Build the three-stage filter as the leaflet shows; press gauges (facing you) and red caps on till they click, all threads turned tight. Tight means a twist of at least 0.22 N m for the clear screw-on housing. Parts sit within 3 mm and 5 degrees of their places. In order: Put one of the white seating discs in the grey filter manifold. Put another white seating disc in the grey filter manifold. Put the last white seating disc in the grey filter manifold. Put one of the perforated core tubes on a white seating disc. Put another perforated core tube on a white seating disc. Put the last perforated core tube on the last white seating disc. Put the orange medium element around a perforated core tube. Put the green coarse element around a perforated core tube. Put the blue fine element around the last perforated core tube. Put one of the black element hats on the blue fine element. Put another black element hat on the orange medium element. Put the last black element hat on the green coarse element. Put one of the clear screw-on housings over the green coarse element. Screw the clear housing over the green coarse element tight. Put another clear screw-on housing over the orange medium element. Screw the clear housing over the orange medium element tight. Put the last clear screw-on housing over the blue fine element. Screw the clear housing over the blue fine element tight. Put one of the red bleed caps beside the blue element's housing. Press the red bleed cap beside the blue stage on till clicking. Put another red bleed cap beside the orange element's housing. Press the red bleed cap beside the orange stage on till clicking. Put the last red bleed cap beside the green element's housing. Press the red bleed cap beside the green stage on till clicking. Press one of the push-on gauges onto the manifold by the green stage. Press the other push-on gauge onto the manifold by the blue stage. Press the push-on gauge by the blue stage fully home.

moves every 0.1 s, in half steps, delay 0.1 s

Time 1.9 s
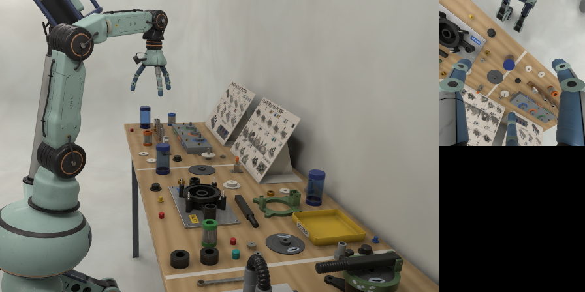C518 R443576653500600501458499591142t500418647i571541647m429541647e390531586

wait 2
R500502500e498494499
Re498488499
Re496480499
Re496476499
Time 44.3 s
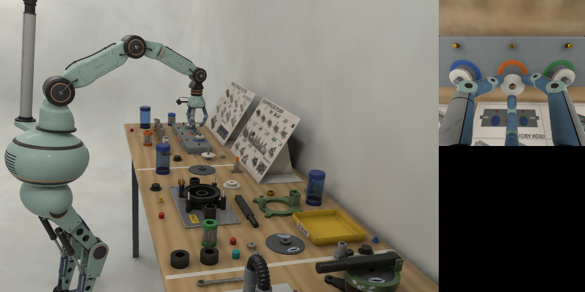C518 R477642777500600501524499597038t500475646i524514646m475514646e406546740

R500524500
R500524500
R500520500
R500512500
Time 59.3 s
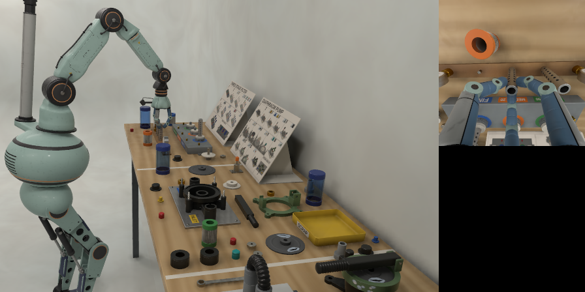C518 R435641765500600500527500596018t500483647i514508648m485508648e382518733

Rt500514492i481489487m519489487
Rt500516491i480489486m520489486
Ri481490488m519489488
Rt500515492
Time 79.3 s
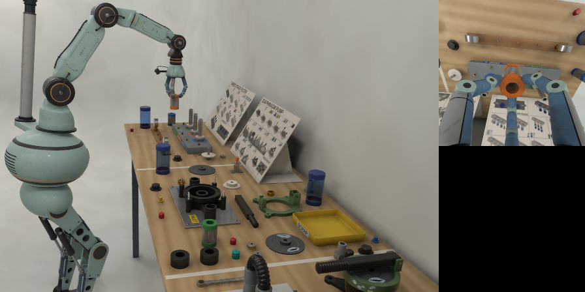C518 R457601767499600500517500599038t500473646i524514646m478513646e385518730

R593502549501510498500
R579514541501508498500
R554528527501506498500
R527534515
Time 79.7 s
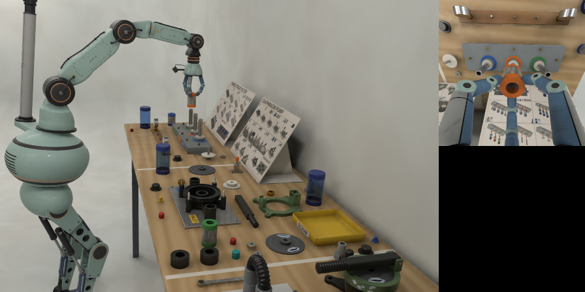C518 R476602776500600499523501597038t500473646i524514646m478513646e400535737

R508530506
R502522501
R500514500
hold
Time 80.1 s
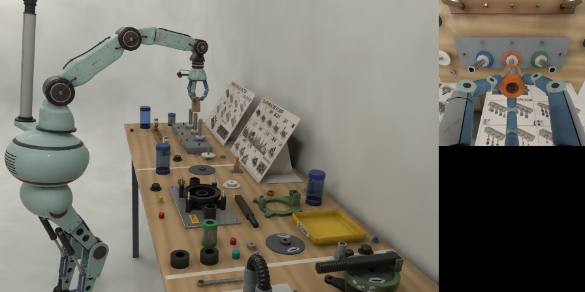C518 R478608777500600500524500597038t500473646i524514646m478513646e401537737

R500502500
hold
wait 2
R501508498500500503500
R501518498499500504500
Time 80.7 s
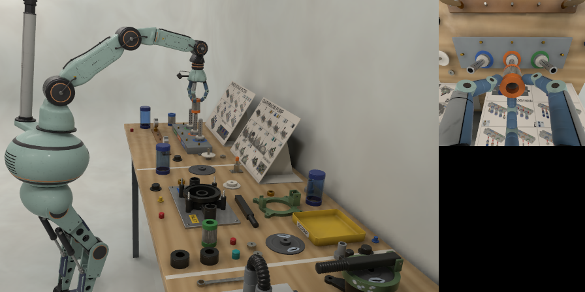C518 R478609777500600500524500597038t500473646i524514646m478513646e401537737

R503522500
R500520500
R500512500
hold
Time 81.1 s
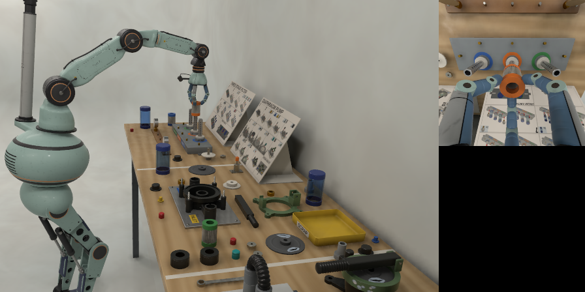C518 R478613777498600500524501597038t500473646i524514646m478513646e402539738

hold
hold
R498520499
R498542499
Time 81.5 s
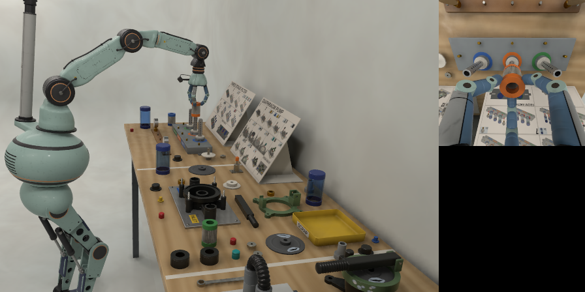C518 R478615777498600500524501597038t500473646i524514646m478513646e403539738

R500552500
R500552500
R500552500
R500548500
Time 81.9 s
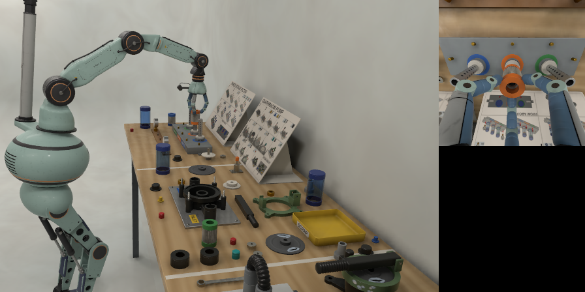C518 R478626777498600500524501597038t500473646i524514646m478513646e404542739

R502534501m513490494
R500522500
R500510500
hold
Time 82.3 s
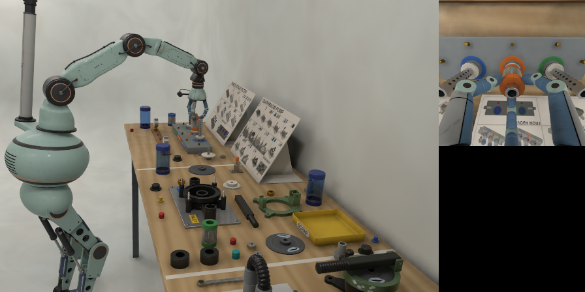C518 R478632777498600500524501597038t500473646i524514646m477512646e405544739

R500502500
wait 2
Rt500507498i492495497m507496498
R500500500t500499500i499500500m501500500
Rt500498500i502501500m498501500
Rt500496500i503502500m497502500
Rt500495500i505503500m494504500
Rt500495500i505503500m494504500
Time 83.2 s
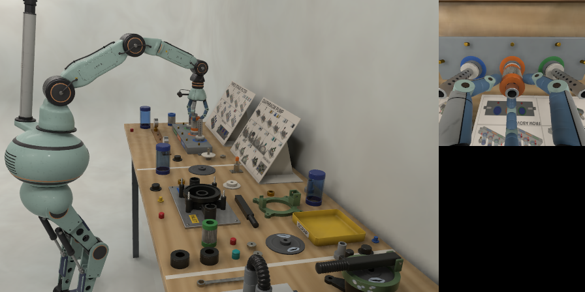C518 R478632777498600500524501597046t500469647i527516646m474514647e405544739

Ri503501500m496503500
Ri501500500
R500496500
R500478500502502501500
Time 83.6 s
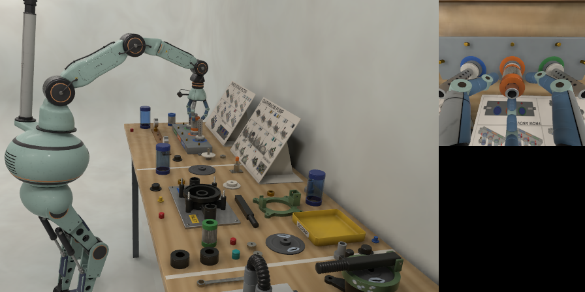C518 R478631777498600500524501597054t500465646i530517646m470517647e405544739

R502458494
R507450470500510500500
R510452443500520500500
R514468421500526500500
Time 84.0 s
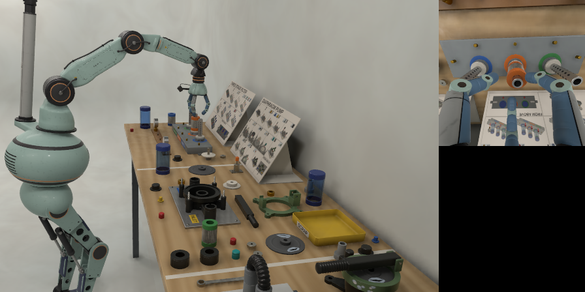C518 R479623773498600500530500596054t500465646i530517646m470517647e404541737

R516486410499526502500
R520498405499526502500
R520502405500526500500
R517506406498524499500
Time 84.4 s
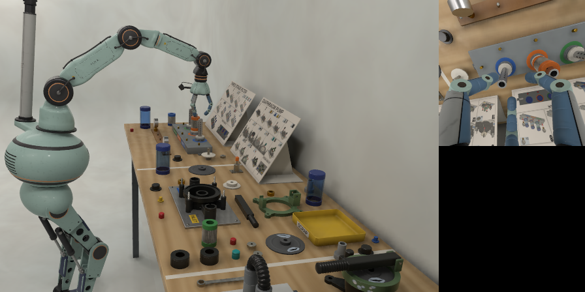C518 R483620751498600501550500587054t500465646i530517646m470517647e404534726

R515508405498524499500
R517510406500526500500
R517514413499524502500
R514524431499522502500
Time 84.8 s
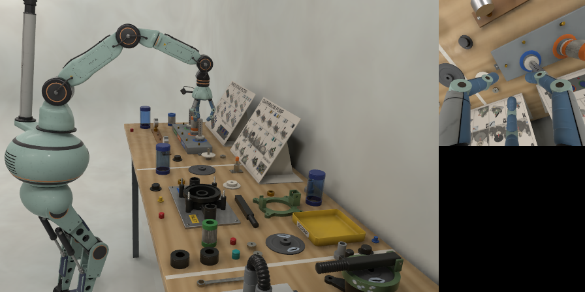C518 R487622730498600501565500576054t500465646i530517646m470517647e406533717

R510530450498518499500
R505520474
hold
R500500500500500500500
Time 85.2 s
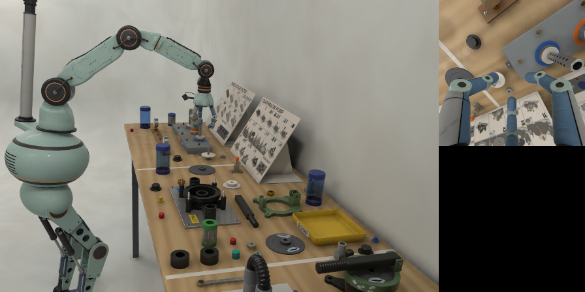C518 R488626723498600501571500570054t500465646i530517646m470517647e408534714

hold
hold
B500498498
B500494495
B499490492
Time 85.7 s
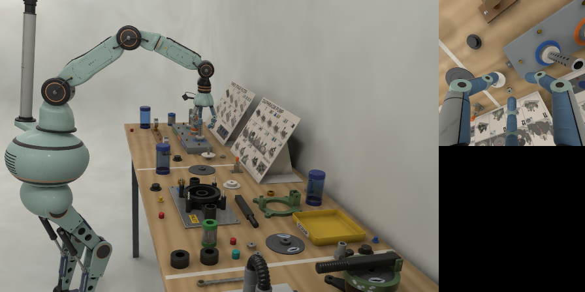C518 R489626722498600501572501570054t500465646i530517646m470517647e409535713

B499487488
B499483485
B499480482
B499476479
